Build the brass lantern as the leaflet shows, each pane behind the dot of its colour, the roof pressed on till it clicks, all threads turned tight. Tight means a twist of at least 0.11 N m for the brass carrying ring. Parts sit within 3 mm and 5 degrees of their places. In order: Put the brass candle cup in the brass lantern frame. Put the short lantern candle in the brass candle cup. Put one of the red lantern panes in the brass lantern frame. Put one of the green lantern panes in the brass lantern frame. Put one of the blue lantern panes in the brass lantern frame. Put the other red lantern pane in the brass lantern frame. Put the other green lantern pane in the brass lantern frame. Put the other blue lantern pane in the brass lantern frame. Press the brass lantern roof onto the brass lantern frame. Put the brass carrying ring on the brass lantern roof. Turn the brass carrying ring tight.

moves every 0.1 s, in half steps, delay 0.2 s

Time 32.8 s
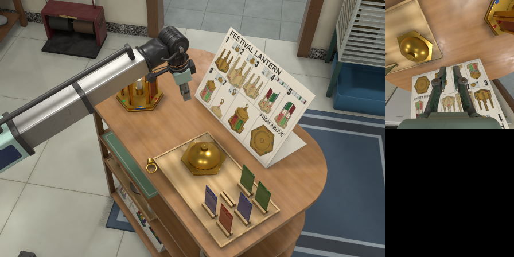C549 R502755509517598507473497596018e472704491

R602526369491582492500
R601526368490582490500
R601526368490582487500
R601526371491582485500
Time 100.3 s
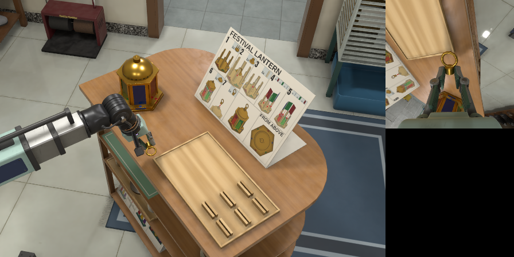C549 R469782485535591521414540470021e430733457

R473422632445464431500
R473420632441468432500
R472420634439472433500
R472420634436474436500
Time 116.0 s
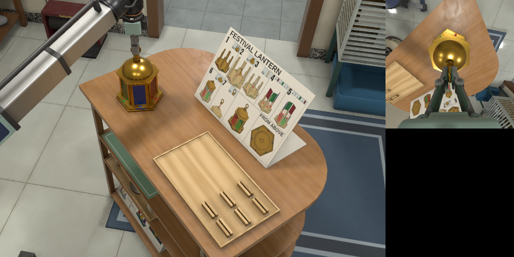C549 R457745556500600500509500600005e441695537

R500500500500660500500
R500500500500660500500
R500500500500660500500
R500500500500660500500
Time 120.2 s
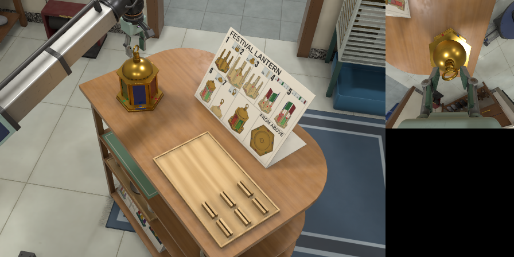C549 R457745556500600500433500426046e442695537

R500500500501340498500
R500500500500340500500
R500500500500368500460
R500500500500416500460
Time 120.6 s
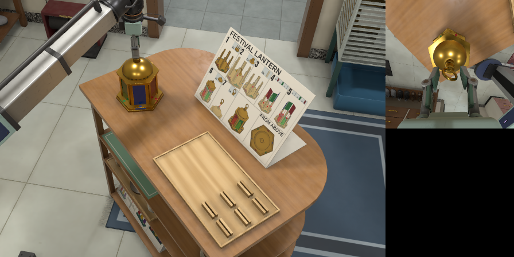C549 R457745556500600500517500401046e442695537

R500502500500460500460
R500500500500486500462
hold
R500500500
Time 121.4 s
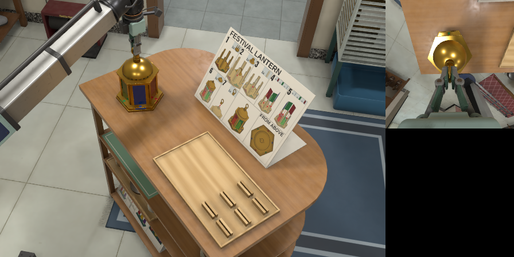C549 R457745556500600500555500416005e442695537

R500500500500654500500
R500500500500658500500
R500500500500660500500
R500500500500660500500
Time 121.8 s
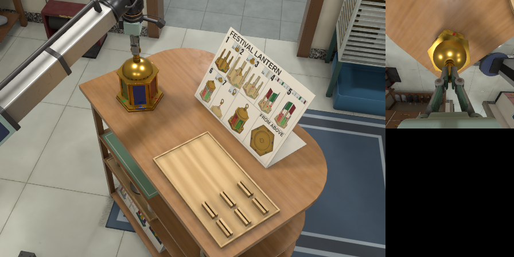C549 R457745556500600500480500402005e442695537

R500500500500660500500
R500500500500660500500
R500500500500660500500
R500500500500660500500
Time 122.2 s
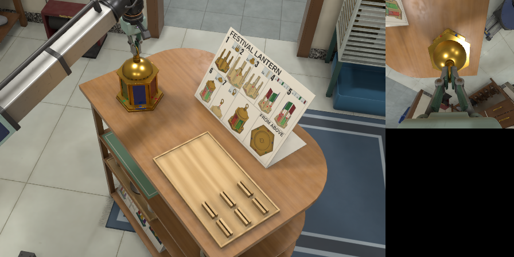C549 R457745556500600500411500454005e442695537

R500500500500660500500
R500500500500660500500
R500500500500660500500
R500500500500660500500
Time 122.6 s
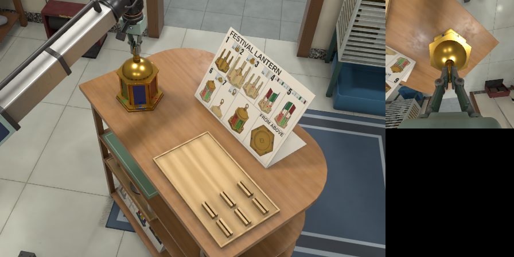C549 R457745556500600500409500541005e441695537

R500500500500660500500
R500500500500660500500
R500500500500660500500
R500500500500660500500
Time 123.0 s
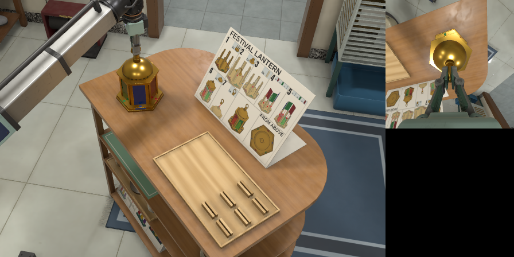C549 R457745556500600500475500597005e441695537

R500500500500660500500
R500500500500660500500
R500500500500660500500
R500500500500660500500
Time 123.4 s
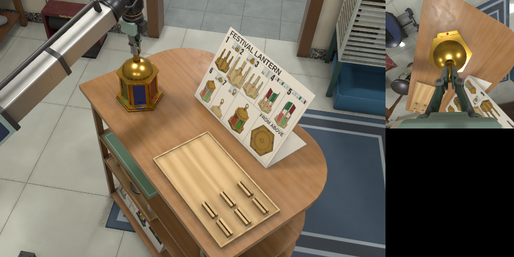C549 R457745556500600500560500580005e441695537

R500500500500660500500
R500500500500660500500
R500500500500634500500
R500500500500586500500
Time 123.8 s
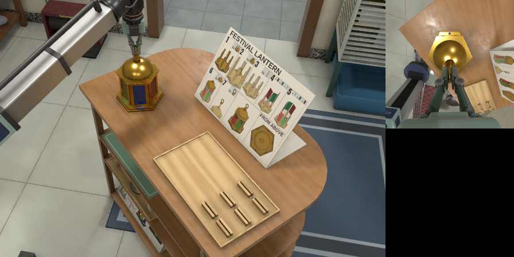C549 R457745556500600500600500503005e442695537

hold
hold
hold
hold
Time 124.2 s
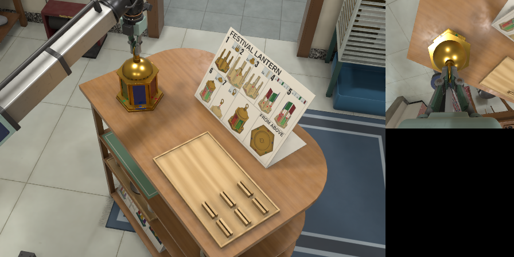C549 R457745556500600500590500457005e442695537

R500500500500500500540
hold
hold
hold
hold
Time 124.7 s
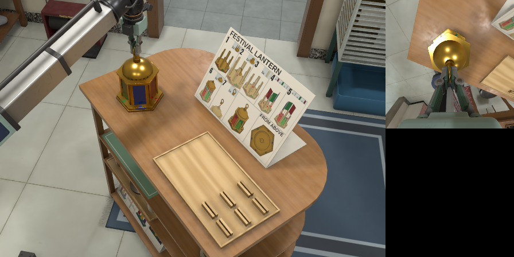C549 R457745556500600500590500456010e442695537

hold
R500500500500492500500
R500500500500452500500
R500500500500404500500
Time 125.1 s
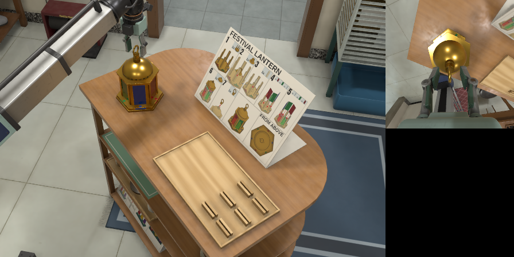C549 R457745556500600500590500456046e442695537

R500500500500366500500
R500500500500348500500
R500500500500342500500
R500500500500342500500
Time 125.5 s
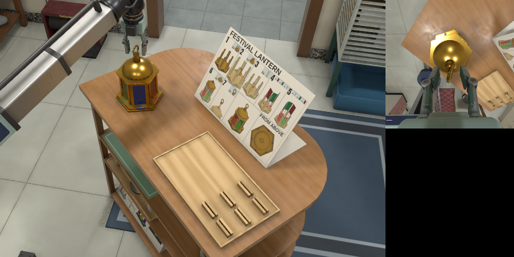C549 R457745556500600500600500496046e442695537

R500500500500340500500
R500500500500340500500
R500500500500340500500
R500500500500340500500
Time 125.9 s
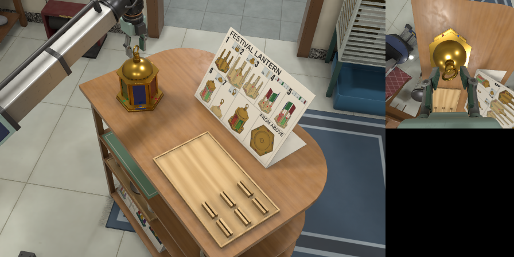C549 R457745556500600500567500575046e442695537

R500500500500340500500
R500500500500340500500
R500500500500340500500
R500500500500342500500
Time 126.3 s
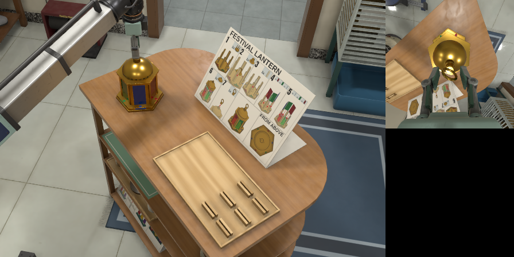C549 R457745556500600500483500599046e441695537

R500500500500342500500
R500500500500340500500
R500500500500340500500
R500500500500340500500
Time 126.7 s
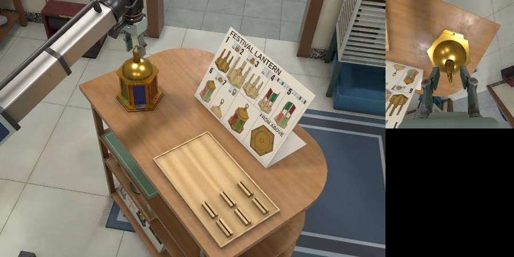C549 R457745556500600500413500549046e441695537

R500500500500340500500
R500500500500340500500
R500500500500340500500
R500500500500340500500
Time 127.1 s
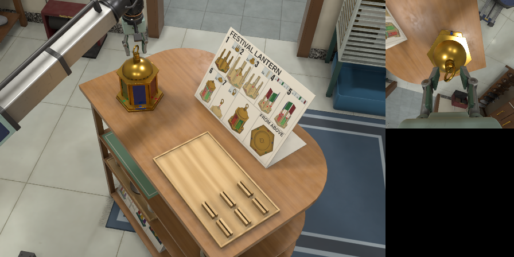C549 R457745556500600500407500462046e442695537

R500500500500340500500
R500500500500340500500
R500500500500340500500
R500500500500350500460
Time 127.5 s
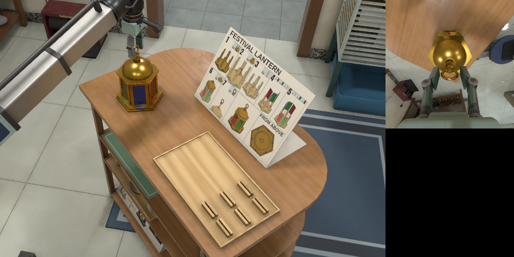C549 R457745556500600500472500404046e442695537

R500500500500390500460
R500500500500438500460
R500500500500474500460
R500500500500492500472
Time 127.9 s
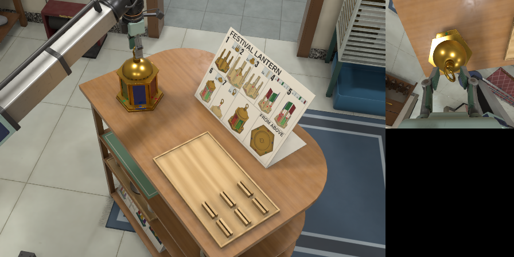C549 R457745556500600500551500414045e442695537

hold
R500500500500508500500
R500500500501550498500
R500502500501598498500
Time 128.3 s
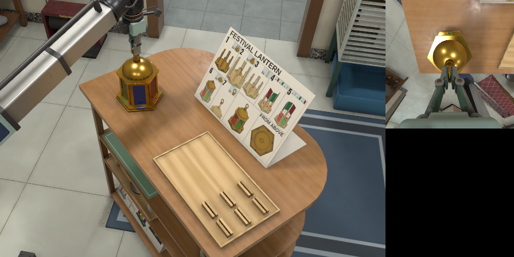C549 R457745556500600500561500421005e442695537

R500502500500636500500
R500502500500652500500
R500502500500658500500
R500502500500658500500
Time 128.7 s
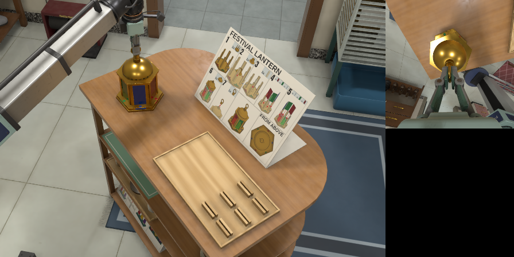C549 R457745556500600500523500403005e442695537

R500502500500660500500
R500502500500660500500
R500502500500660500500
R500502500500660500500
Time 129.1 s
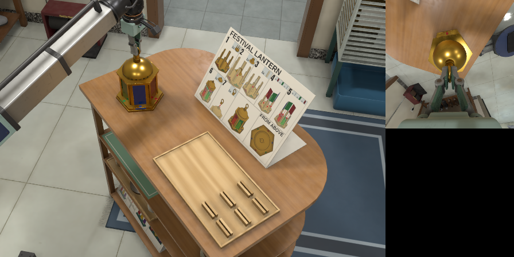C549 R457745556500600500439500421005e442695537

R500502500500660500500
R500502500500660500500
R500502500500660500500
R500502500499660502500
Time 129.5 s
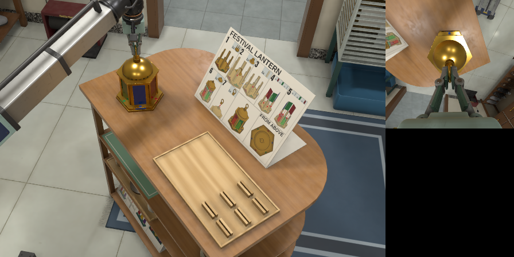C549 R457746556500600500400500498005e441695537

R500502500499660502500
R500502500500660500500
R500502500500660500500
R500502500500660500500
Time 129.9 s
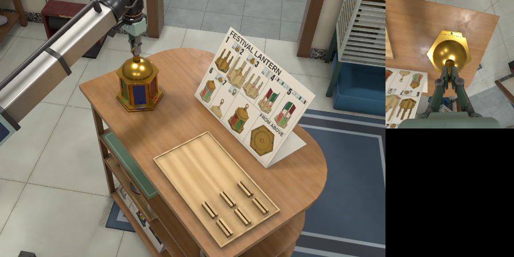C549 R457746556500600500436500577005e441695537

R500502500500660500500
R500502500500660500500
R500502500500660500500
R500502500500660500500
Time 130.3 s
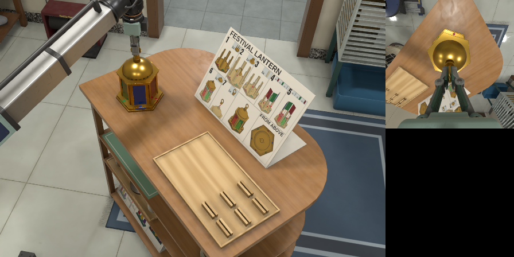C549 R457746556500600500520500598005e441695537

R500502500500660500500
R500502500500660500500
R500502500500660500500
R500502500500652500500
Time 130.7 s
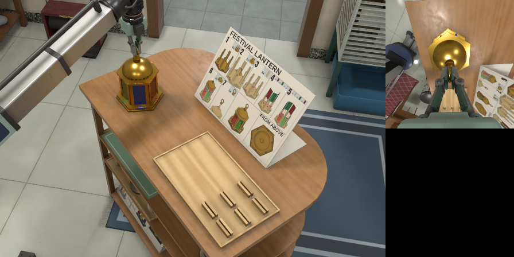C549 R457746556500600500589500546005e441695537

R500502500500612500500
hold
hold
hold
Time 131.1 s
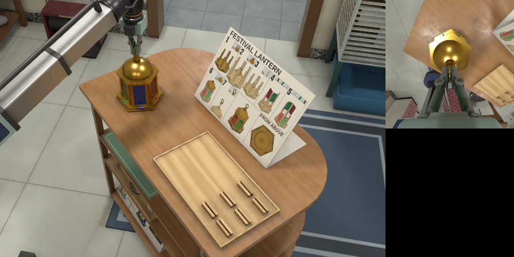C549 R457746556500600500594500465005e442695537

hold
hold
R500500500500500500540
hold
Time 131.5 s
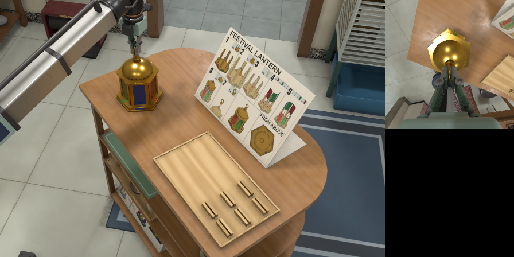C549 R457746556500600500589500455005e442695537

hold
hold
hold
hold
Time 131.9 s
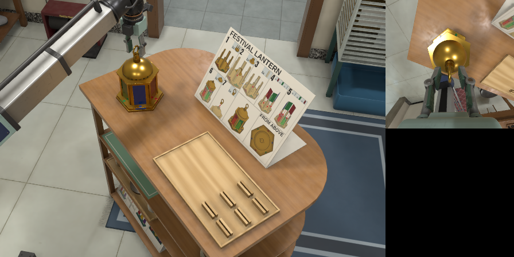C549 R457746556500600500589500455046e442695537

R500500500500474500500
R500500500500426500500
R500502500500382500500
R500502500500356500500
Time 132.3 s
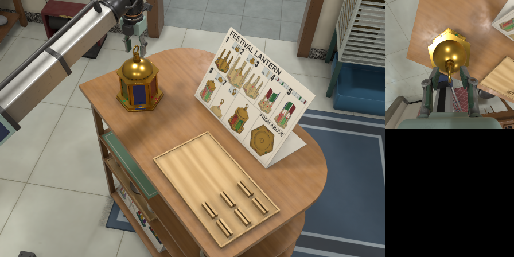C549 R457746556500600500592500461046e442695537

R500500500500346500500
R500500500500342500500
R500500500500340500500
R500500500500340500500
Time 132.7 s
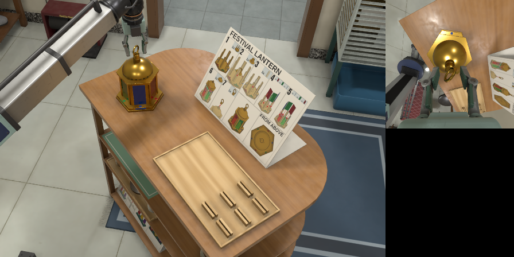C549 R457746556500600500593500538046e441695537

R500500500500340500500
R500500500500340500500
R500500500500340500500
R500500500499340502500
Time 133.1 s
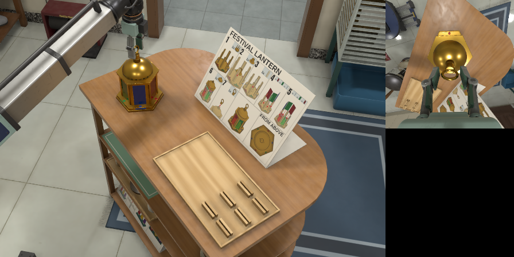C549 R457746556500600500528500596046e441695537

R500500500499366502460
R500500500500414500460
R500500500500458500460
hold
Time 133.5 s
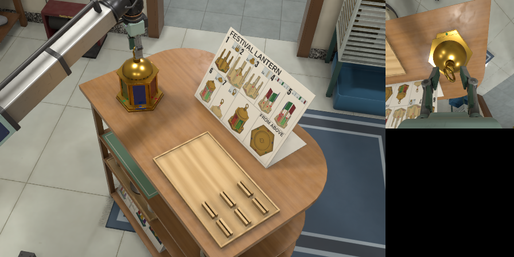C549 R457746556500600500449500586046e441695537

R500500500500496500467
hold
hold
hold
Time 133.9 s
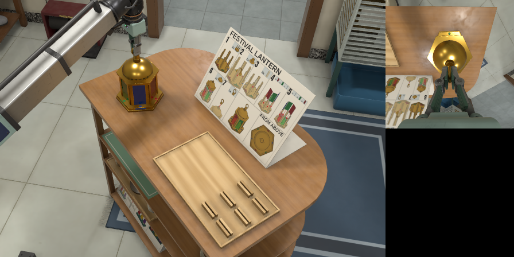C549 R457746556500600500439500579005e441695537

R500500500500526500500
R500500500500574500500
R500500500500616500500
R500500500500642500500
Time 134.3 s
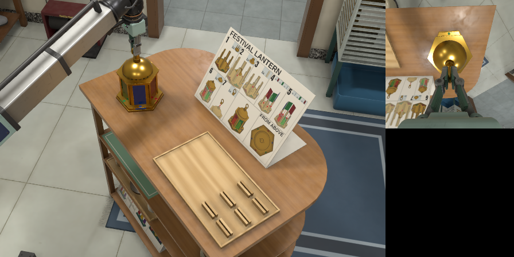C549 R457746556500600500445500584005e441695537

R500500500500652500500
R500500500500656500500
R500500500500658500500
R500500500500658500500
